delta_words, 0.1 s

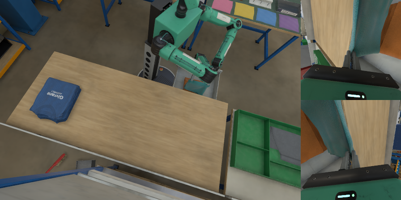R 488 1243 721, -20 67 -72, -19 -74 -64, 7. L 640 1246 681, -20 67 -71, 19 74 65, 4. Base. Camera 2123, 7 93 37, 100 -8 0

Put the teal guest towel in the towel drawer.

R down 4 away 2 tipaway 0 close 1 L down 3 near 1 tipaway 0 close 4 B500500500
